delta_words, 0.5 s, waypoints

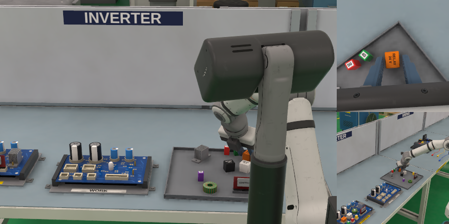R 234 746 1478, 33 84 43, 79 0 -61, 32. Camera 1578, 0 38 92, 100 0 0

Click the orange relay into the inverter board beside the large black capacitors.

R right 0 ccw 1 close 32
